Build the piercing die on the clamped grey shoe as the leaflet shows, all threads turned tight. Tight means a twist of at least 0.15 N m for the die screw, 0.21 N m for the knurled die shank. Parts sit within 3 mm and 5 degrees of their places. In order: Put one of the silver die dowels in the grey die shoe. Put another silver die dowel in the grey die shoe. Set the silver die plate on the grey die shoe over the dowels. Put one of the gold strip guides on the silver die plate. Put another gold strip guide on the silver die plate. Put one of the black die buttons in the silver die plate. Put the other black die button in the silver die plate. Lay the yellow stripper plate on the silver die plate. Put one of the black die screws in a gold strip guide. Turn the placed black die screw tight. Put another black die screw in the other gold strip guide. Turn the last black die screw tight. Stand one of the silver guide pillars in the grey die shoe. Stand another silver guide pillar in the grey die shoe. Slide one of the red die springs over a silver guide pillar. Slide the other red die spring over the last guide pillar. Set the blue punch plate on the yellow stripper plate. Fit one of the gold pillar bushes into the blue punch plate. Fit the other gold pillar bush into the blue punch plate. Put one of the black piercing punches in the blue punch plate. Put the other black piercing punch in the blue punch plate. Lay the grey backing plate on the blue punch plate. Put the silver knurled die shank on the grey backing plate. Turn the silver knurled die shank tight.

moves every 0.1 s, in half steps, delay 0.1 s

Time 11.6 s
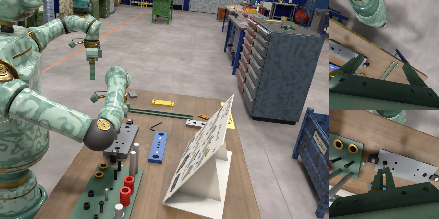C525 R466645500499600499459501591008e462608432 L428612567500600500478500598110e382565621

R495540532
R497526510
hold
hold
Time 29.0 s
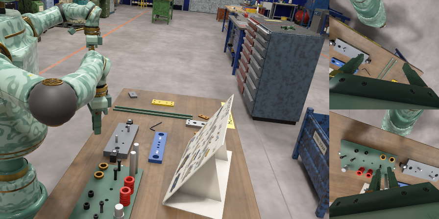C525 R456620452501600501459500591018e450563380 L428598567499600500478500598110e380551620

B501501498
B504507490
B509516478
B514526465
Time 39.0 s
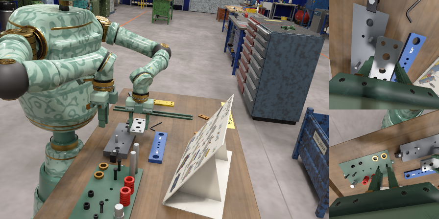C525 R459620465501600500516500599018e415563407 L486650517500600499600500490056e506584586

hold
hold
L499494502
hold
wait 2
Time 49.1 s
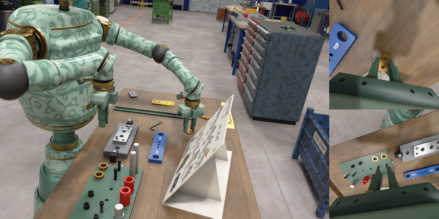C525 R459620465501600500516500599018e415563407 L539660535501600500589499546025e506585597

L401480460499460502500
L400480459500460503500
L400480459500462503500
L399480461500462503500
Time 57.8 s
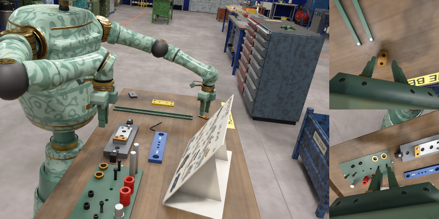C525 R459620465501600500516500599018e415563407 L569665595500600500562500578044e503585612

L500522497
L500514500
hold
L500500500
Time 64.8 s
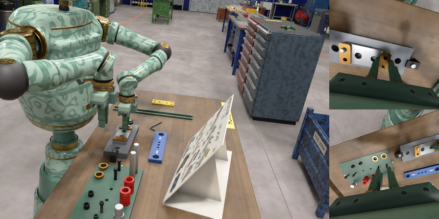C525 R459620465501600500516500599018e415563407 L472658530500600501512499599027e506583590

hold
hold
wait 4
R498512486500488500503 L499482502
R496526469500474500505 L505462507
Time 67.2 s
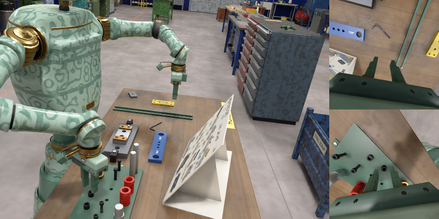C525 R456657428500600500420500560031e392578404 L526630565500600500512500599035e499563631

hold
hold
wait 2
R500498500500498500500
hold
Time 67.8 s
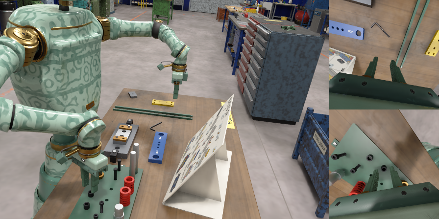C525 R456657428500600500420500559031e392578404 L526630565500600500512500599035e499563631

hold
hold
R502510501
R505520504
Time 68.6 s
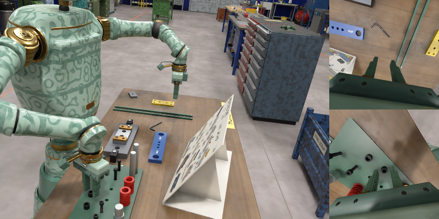C525 R457662428500600500419500558031e394581404 L526630565500600500512500599035e499563631

hold
R500498500501500498468
hold
hold
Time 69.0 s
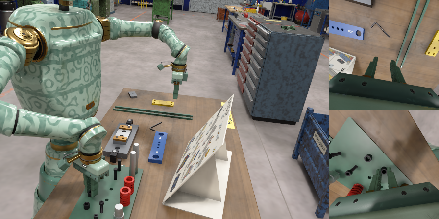C525 R457662428501600500419500558016e393581404 L526630565500600500512500599035e499563631

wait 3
R501482511
R503464528
R508462560499496502500
R513470590499492502500
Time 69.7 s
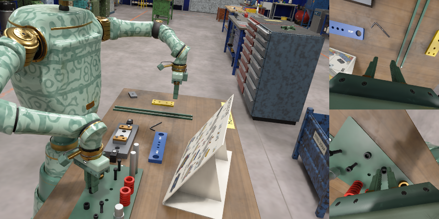C525 R457658431501600500419501558016e393580404 L526630565500600500512500599035e499563631

R518476603500490500500
R517480608502490501500e573512517
R517484608500490500500
R517484608500490500500
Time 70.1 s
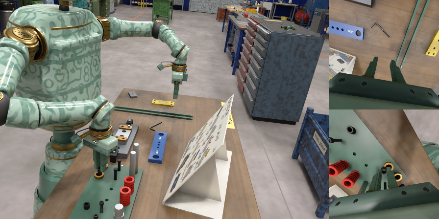C525 R461652454500600500415500552016e410583408 L526630565500600500512500599035e499563631

R518484609500490500500
R518482609500492500500
R516482609500492500500
R517482608500490500500
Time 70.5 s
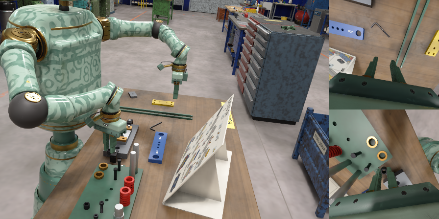C525 R464649475500600500412500547016e425585414 L526630565500600500512500599035e499563631

R517484608503490500500
R516488609503490500500
R515498606500490500500
R514512598500492500500e555522585
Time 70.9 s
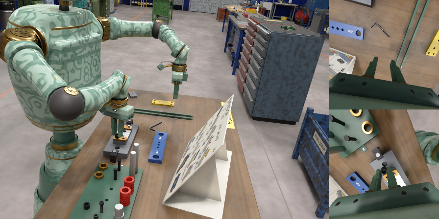C525 R468646501500600500408500540016e448585434 L526630565500600500512500599035e499563631

R509530569e527536560
R504542534
R500530510
hold
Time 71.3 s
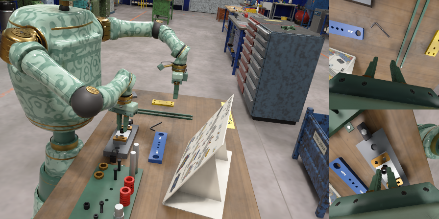C525 R470653513499600500407500538016e451592443 L526630565500600500512500599035e499563631

hold
hold
hold
hold
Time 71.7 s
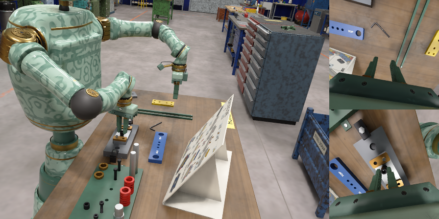C525 R470653513500600500407500538016e451592443 L526630565500600500512500599035e499563631

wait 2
R499506502501498498500
R496510502503496500500
R497508500
R499502502500498500500
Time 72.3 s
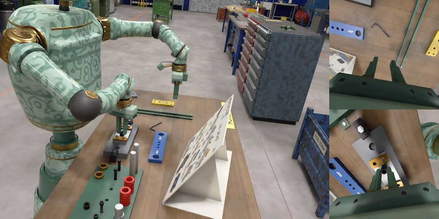C525 R469655513500600501407500536016e450593443 L526630565500600500512500599035e499563631

hold
hold
hold
hold
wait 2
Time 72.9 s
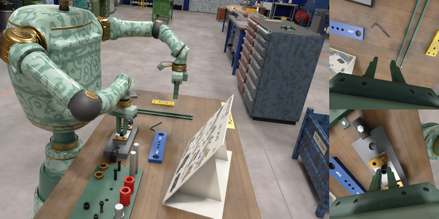C525 R469655514500600501406500535016e450593443 L526630565500600500512500599035e499563631

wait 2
R498500499500502500500
R498502499
hold
R500504500
hold
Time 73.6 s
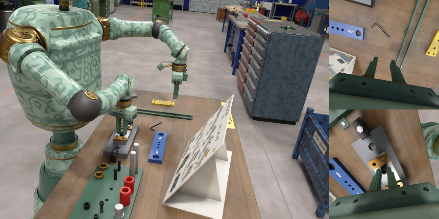C525 R469655513500600501407500536016e450594443 L526630565500600500512500599035e499563631

R500504500
R498504499
R498506499
R498506499
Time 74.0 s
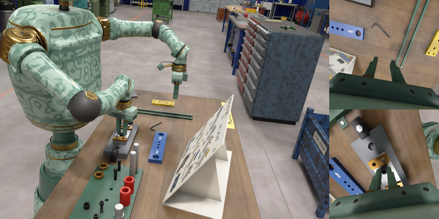C525 R469656514500600501407500536016e450595443 L526630565500600500512500599035e499563631

R498508499
R498510499
R500510500
R500500500
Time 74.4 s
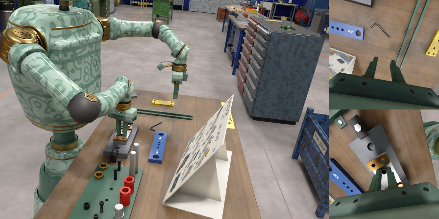C525 R469658514500600501407500536016e449595443 L526630565500600500512500599035e499563631

hold
hold
R498500499
hold
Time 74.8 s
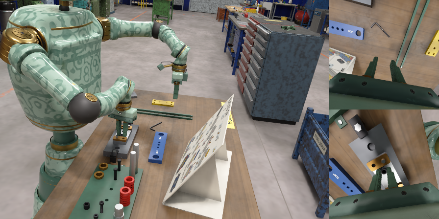C525 R469658514500600501407500536016e450595443 L526630565500600500512500599035e499563631

hold
R498500499500500500510
hold
hold
hold
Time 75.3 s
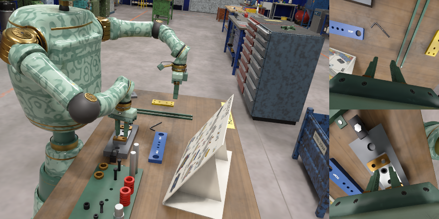C525 R469658514500600501407500536026e449595443 L526630565500600500512500599035e499563631

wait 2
R500478497
R499454489
R495448455500498500500
R489458420500496500503
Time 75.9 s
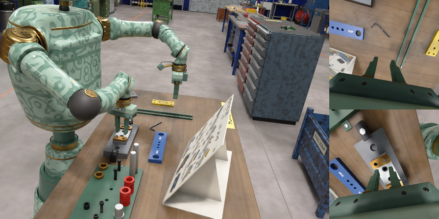C525 R469650509501600501407500536026e449590439 L527630565500600500512500599035e499563631

R485476396499492502500
R481492388499490502500
R483502387499490502500e412498420
R483504387499490502500
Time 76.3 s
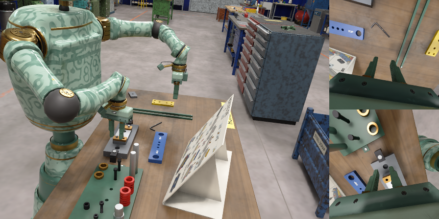C525 R466647490501600501405500530029e439586425 L526630565500600500512500599035e499563631

R484506385499490502500
R484504385500490500500
R483504387500492500500
R484504388499492502503
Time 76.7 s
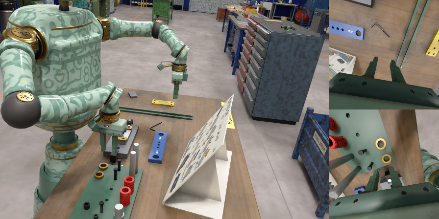C525 R463648462500600501403500523029e414583409 L526630565500600500512500599035e499563631

R483504390499492502500
R484504388500492500500
R484504388500492500500
R484504388500490500500
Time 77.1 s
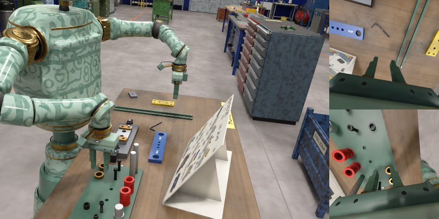C525 R460650438500600501401499517032e397579404 L526630565500600500512500599035e499563631

R486506389498490499500
R485514396497490500500
R488526424
R492536455
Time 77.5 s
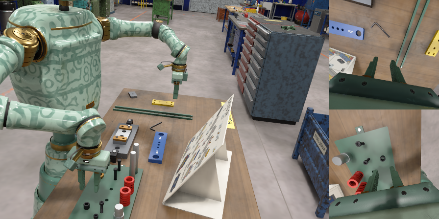C525 R457653417499600500401499510032e389577403 L526630565500600500512500599035e499563631

R496526482
hold
hold
hold
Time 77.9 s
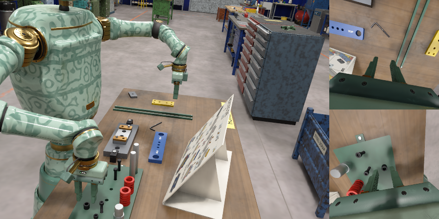C525 R457657414499600500401500510032e389578403 L526630565500600500512500599035e499563631

hold
hold
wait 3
R500510500501500498500
R499522502501502498500
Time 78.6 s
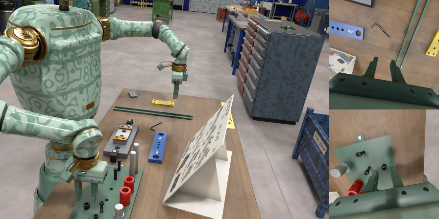C525 R457657414500600500400500510032e389578403 L526630565500600500512500599035e499563631

R499526502
R500522500
R500514500
hold
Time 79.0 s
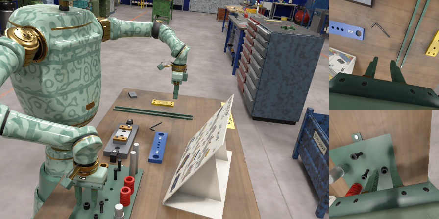C525 R457662414500600500401500511032e390580404 L526630565500600500512500599035e499563631

hold
R499498502500500500468
hold
hold
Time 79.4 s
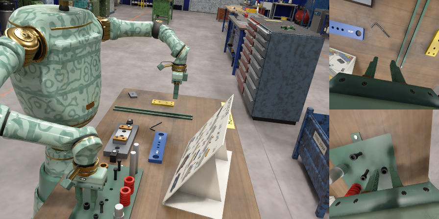C525 R457662415500600500401500511017e390580404 L526630565500600500512500599035e499563631

hold
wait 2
R501482511
R505464529
R507462562
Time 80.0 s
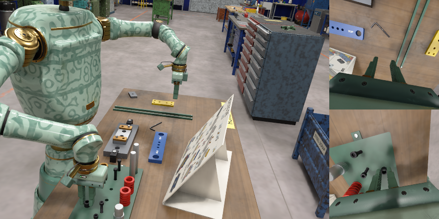C525 R457658417500600500401500511017e390579404 L526630565500600500512500599035e499563631

R510472590
R514480605
R516484609
R514486611e563512511
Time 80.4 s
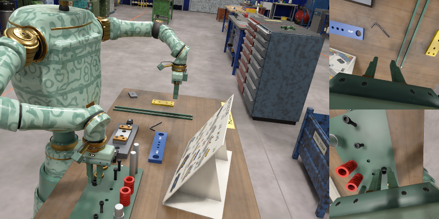C525 R459654436500600500401500511017e395580404 L526630565500600500512500599035e499563631

R514486608
R514486608500498500500
R516486609
R514486611
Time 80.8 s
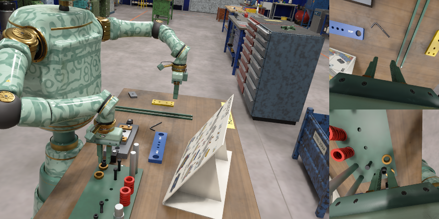C525 R463650462500600500401500510017e414584409 L526630565500600500512500599035e499563631

R513486610
R514486611
R514486611
R514486611
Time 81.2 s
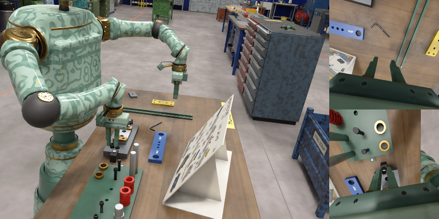C525 R465648482500600500401500511017e428586417 L526630565500600500512500599035e499563631

R513484610501500498500
R514486608e575504582
R514490608e567506589
R513500610e556510593
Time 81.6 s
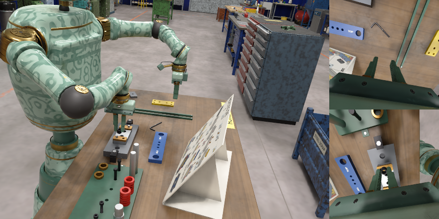C525 R469645509500600500401500511017e451586438 L526630565500600500512500599035e499563631

R512514601
R507532569
R502542532
R501530508
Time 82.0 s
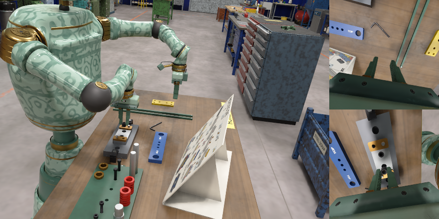C525 R470651524500600500401500511017e456591453 L526630565500600500512500599035e499563631

R500512500
hold
hold
hold
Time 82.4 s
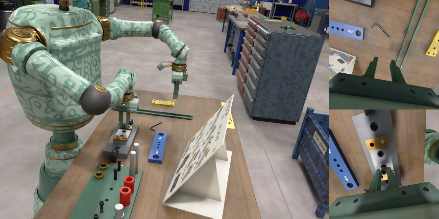C525 R470653524500600501401500511017e456592453 L526630565500600500512500599035e499563631

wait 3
R498506499
R498514496
R500512497502500501500
hold
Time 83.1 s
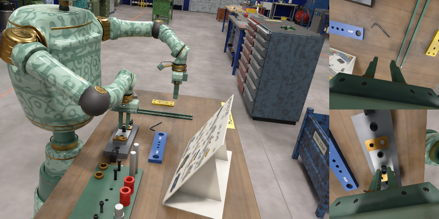C525 R470654524500600501401500511017e455594452 L526630565500600500512500599035e499563631

hold
hold
R498498499
hold
hold
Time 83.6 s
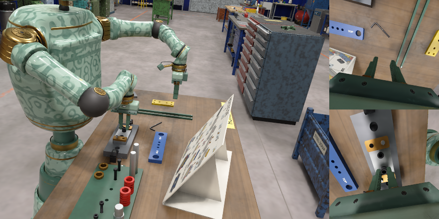C525 R470655524500600502401500511017e455594452 L526630565500600500512500599035e499563631

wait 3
R499500502
R499502502
R499504502
R500504500
R500504500
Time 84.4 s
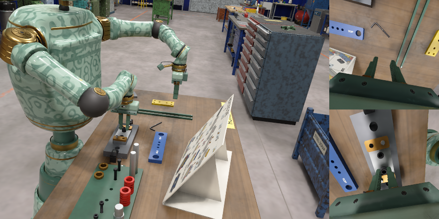C525 R470655524500600502401500511017e455594452 L526630565500600500512500599035e499563631

hold
R498502499
R498506499
R500508500
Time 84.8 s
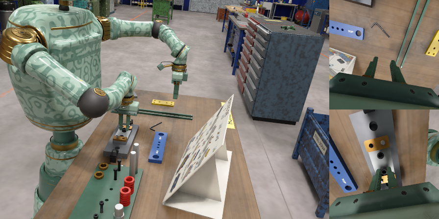C525 R470656524500600502401500510017e454595452 L526630565500600500512500599035e499563631

R500508500
R500510500
R500510500
R500500500
